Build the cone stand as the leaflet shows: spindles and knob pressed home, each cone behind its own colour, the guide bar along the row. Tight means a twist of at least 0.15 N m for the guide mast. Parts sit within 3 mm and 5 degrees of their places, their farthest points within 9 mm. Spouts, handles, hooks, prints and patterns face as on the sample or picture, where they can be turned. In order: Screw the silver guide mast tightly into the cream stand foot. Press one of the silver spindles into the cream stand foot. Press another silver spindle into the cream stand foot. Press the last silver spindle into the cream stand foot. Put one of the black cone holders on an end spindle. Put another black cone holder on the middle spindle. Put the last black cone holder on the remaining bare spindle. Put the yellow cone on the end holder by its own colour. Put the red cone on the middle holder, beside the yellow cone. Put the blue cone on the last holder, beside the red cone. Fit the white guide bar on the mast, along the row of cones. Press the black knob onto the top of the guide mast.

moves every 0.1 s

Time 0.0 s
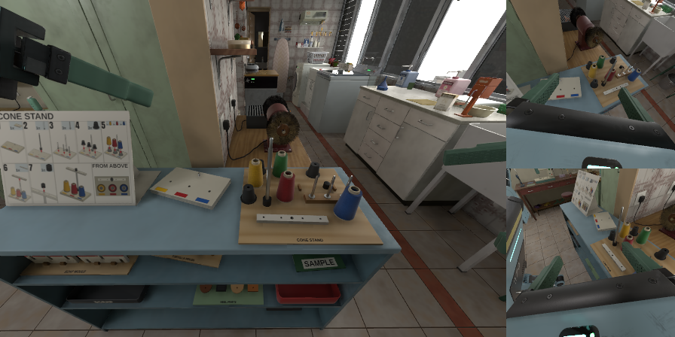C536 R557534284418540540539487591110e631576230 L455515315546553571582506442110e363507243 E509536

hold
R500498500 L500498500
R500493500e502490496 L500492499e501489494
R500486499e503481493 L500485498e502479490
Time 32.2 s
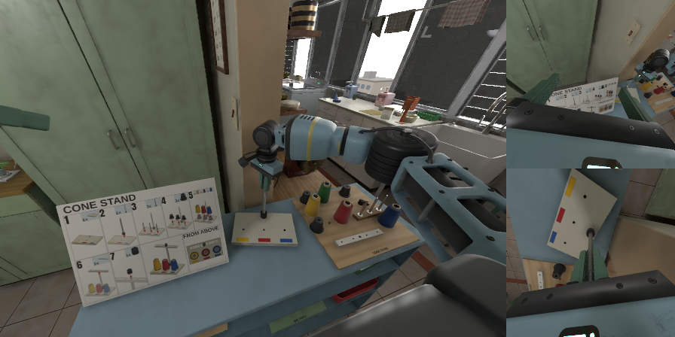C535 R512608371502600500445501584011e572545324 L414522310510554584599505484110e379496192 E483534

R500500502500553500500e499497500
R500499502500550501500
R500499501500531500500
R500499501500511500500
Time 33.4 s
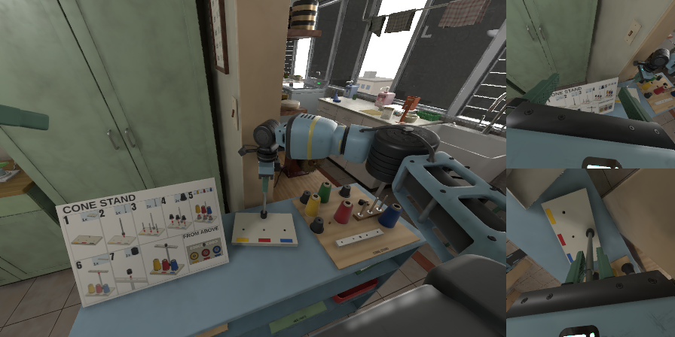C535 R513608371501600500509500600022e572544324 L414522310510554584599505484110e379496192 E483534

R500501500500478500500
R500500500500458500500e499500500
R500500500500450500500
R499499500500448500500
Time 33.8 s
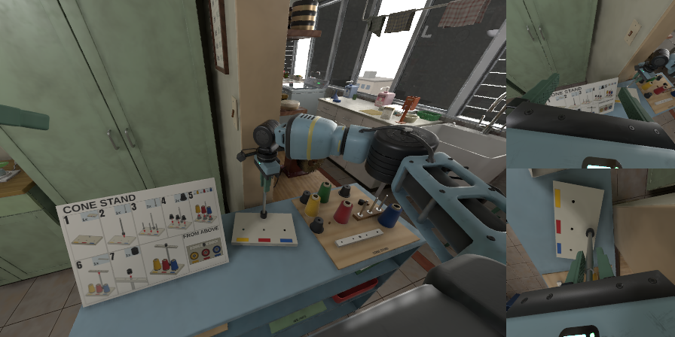C535 R512608371501600500458500591022e572545324 L414522310510553584599505484110e379496192 E483534

R500501500500448500500e500502500
R501500500500448500500
R501500500500448500500
R500501500500448500500e500502500
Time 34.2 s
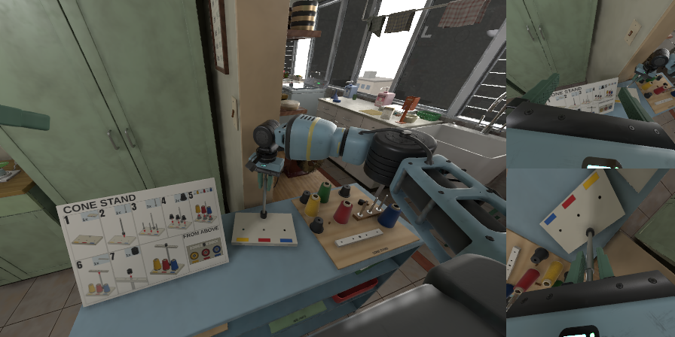C535 R513608371501600500406501534022e572546324 L414522310510554584599505484110e379496192 E483534

R500500500500447500500
R499499500500447500500
R500500500500448500500e501501500
R500500500500448500500
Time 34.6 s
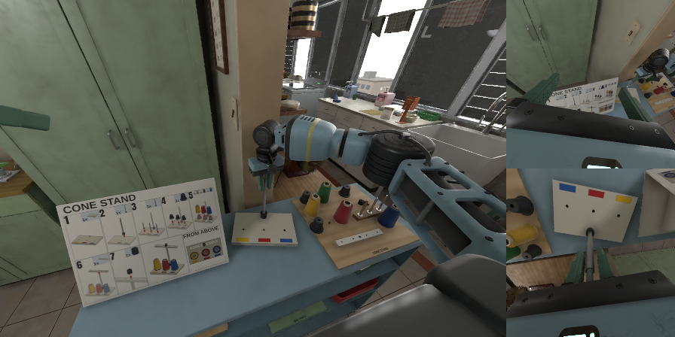C535 R512608371501600499410501457022e572547324 L414522310510554584599505484110e379496192 E483534

R500500500500448500500
R500499500500448501500e501500500
R500500500500448500500
R500500500501448500500
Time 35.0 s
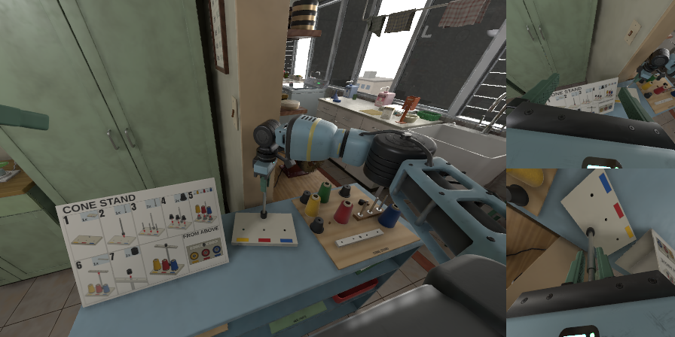C535 R513608371501600499467500406022e572547324 L414521310510554584599505484110e379496192 E483534

R500500500500448500500e501501499
R501501500500448500500
R499500500500447500500
R500501500500447500500e500500500
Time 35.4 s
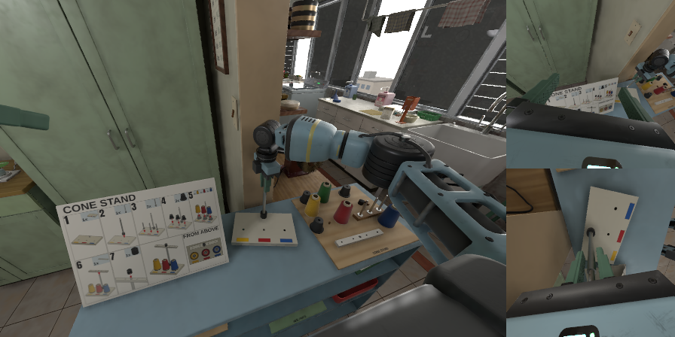C535 R512608371501600499545499411022e572549324 L414522310510554584599505484110e379496192 E483534

R500499500500448501500
R500499500500452501500
R500500500501470500500
R500500500501489500500
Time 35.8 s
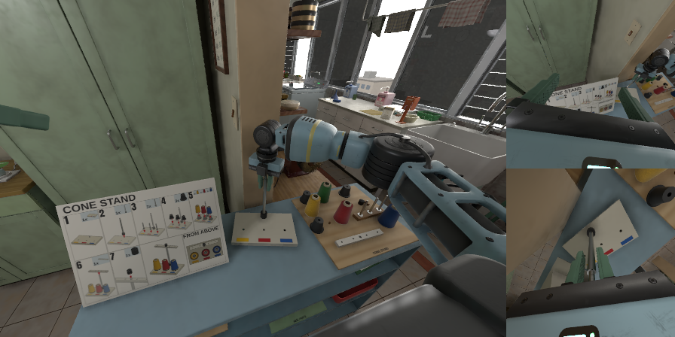C535 R512608371501600500590499456022e573549324 L414522310510554584599505484110e379496192 E483534

R500500500
R500500500500500500494
hold
hold
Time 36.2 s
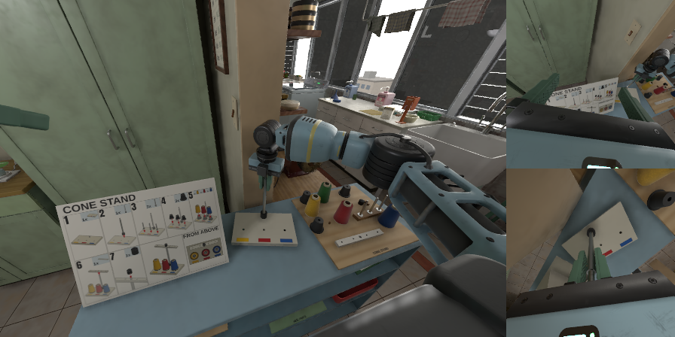C535 R513608371501600500591499458016e573549324 L414522310510554584599505484110e379496192 E483534

R500500500500501500494
hold
R499500501500500500496
hold
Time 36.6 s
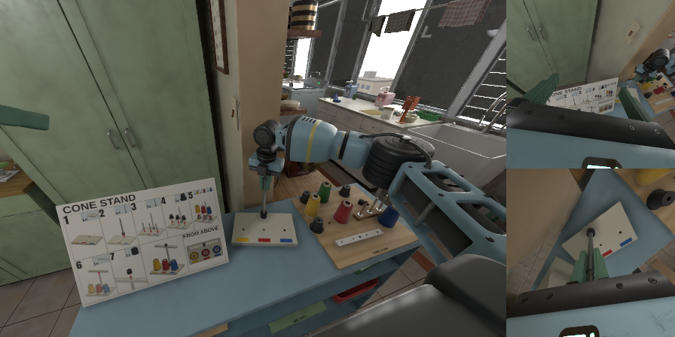C535 R513608371501600500590499457011e573549324 L414522310510554584599505484110e379496192 E483534

hold
R499500500500504500500
R499500500500522500500e499497500
R499500501500541500500
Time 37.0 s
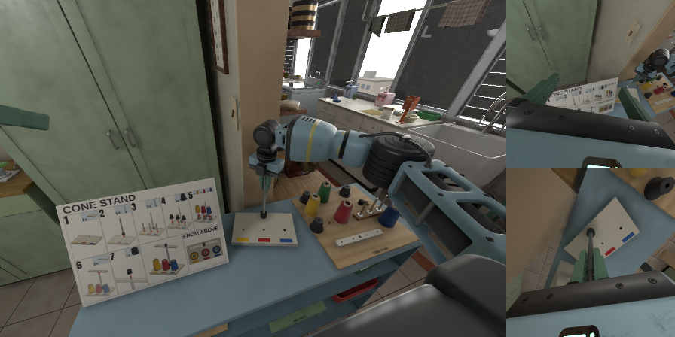C535 R513608371501600500583499445011e572548324 L414522310510554584599505484110e379496192 E483534

R499500501500550500500
R499500501500553500500e499498500
R499500501500553500500
R499500501500553500500
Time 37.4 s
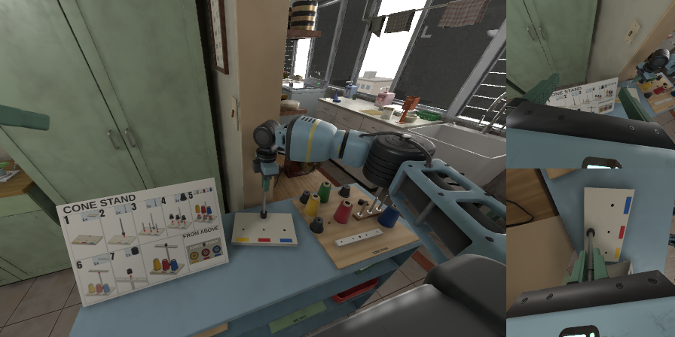C535 R513608371501600500512500401011e572548324 L414522310510553584599505484110e379496192 E483534

R499500501500553500500e499497500
R498500501500553500500
R498500501500553500500
R499500501500553500500e499497500
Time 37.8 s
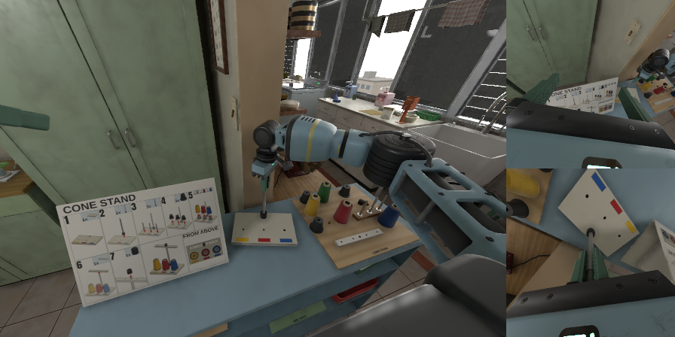C535 R513608371502600500437501422011e572548324 L414522310510554584599505484110e378496192 E483534

R499500501500553500500
R499500502500553500500
R499500502500553500500e499498500
R499500502500553500500
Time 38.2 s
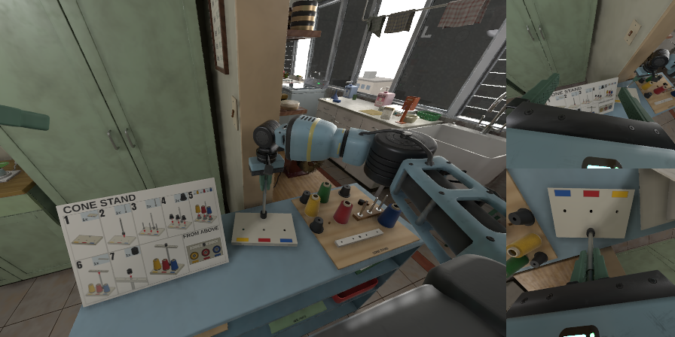C535 R513608371502600500401502490011e572546324 L414522310510554584599505484110e379496192 E483534

R499500502500553500500
R499500502500553500500e499497500
R499500502500553500500
R499500502500553500500
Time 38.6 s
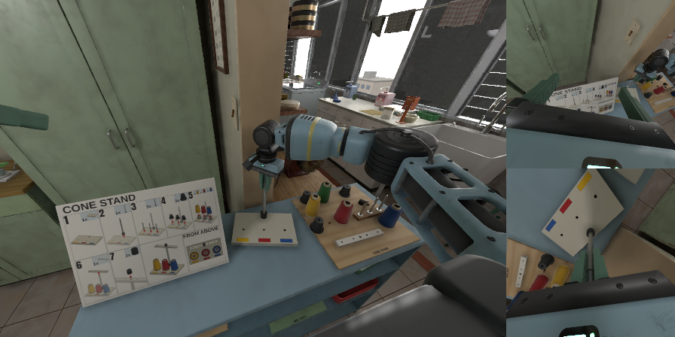C535 R513608370502600500417501556011e572545324 L414521309510554584599505484110e379496192 E483534

R500500502500553500500e499496499
R500500502500553500500
R500500501500553500500
R500500501500549500500e500497500
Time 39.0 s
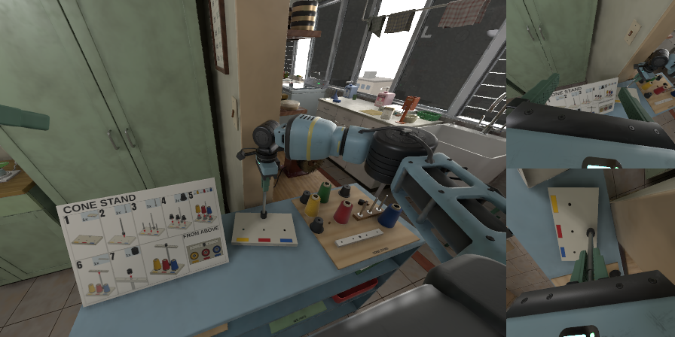C535 R512608371502600500491500600011e572545324 L414522310510554584599505484110e379496192 E483534

R500500501500531500500
R500500501500511500500
hold
hold
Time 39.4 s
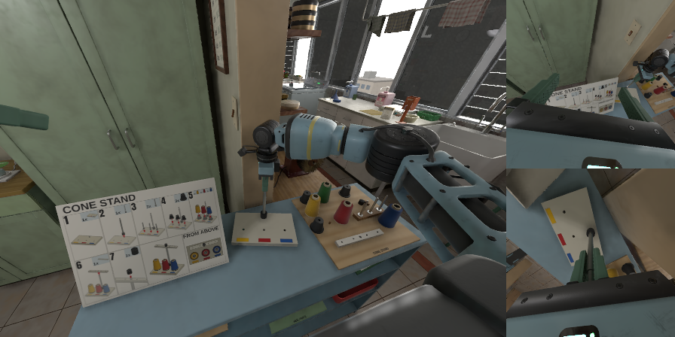C535 R513608371502600500509500600011e572544324 L414521310510554584599505484110e379496192 E483534

R500500501500500500511
hold
hold
hold
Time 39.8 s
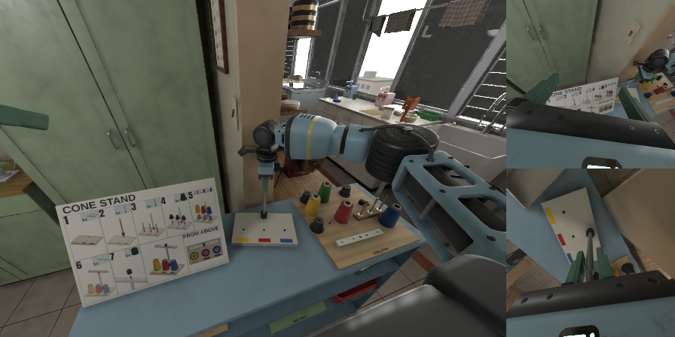C535 R513608371502600500509500600022e572544324 L414521310510554584599505484110e379496192 E483534

R500500500500496500500
R500500500500478500500
R500500500500459500500
R500500500500450500500e501501500
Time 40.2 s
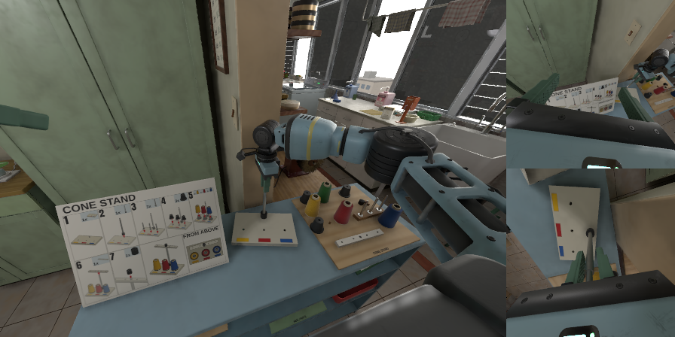C535 R512608371502600500477501597022e572545324 L414521310510554584599505484110e379496192 E483534

R500500500500448501500
R500500500500447500500
R501500500500448500500e500501500
R500500500500448500500
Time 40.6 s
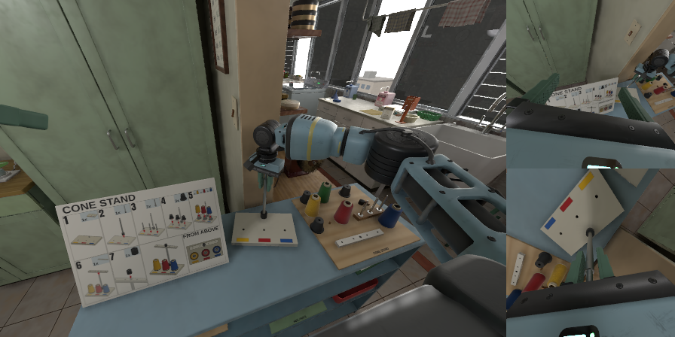C535 R513608371501600500410501543022e572545324 L414521309510553584599505484110e379496192 E483534

R500499500500448500500
R500501500500448500500e500501500
R500500500500448500500
R500499500500447500500
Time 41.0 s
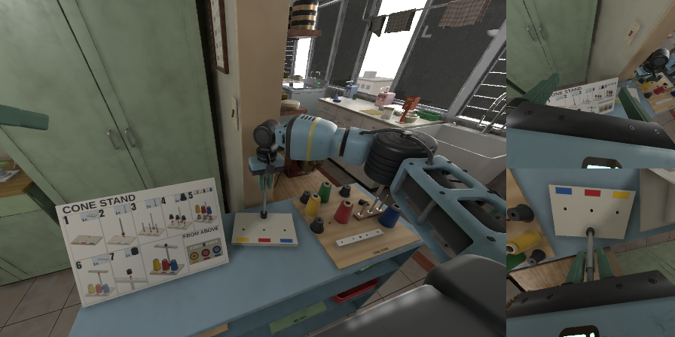C535 R513608371501600500403501476022e572546324 L414521310510554584599505484110e379496192 E483534

R500500500500447500500
R500500500500448500500e500500500
R500500500500448500500
R500500500500448500500
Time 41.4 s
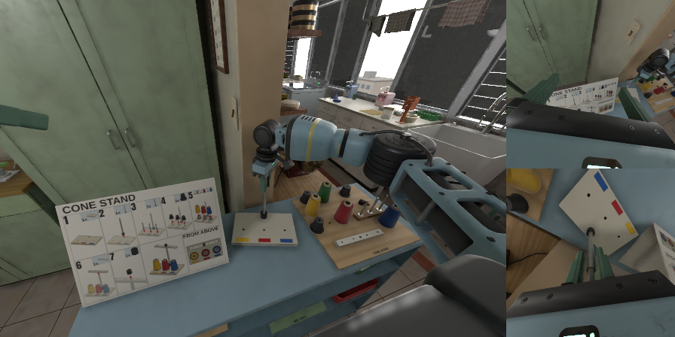C535 R513607371501600500458500409022e572547324 L414521309510554584599505484110e379496192 E483534

R500500500500448500500e500500499
R500500500500448500500
R499500500500448501500
R500502499500448500500e501502500
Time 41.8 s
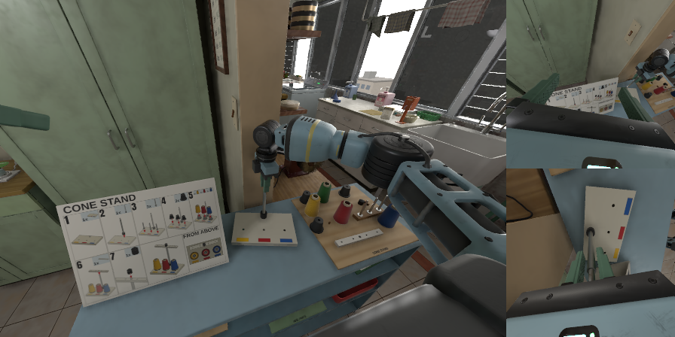C535 R512608371501600499535499406022e572548324 L414522310510554584599505484110e379496192 E483534

R500500501501447500500
R500499501501447500500
R500500500500452500500e501500500
R500500499500470500500
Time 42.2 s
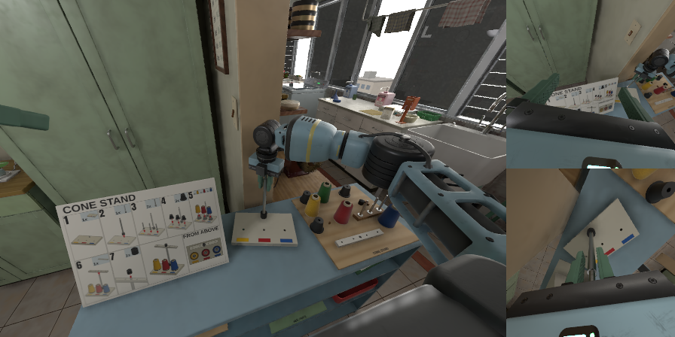C535 R512608371501600500586499449022e572548324 L414522310510554584599505484110e379496192 E483534

R500500500500489500500
hold
R500500500500501500494
hold
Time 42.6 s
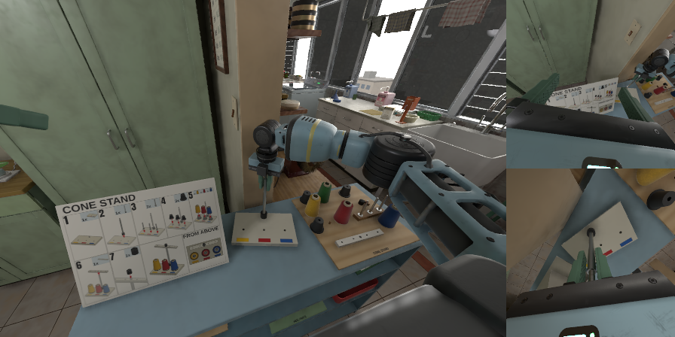C535 R512608371501600500590499457016e573548324 L414521309510553584599505484110e379496192 E483534

R500500500500500500494
hold
R499500500500500500496
hold
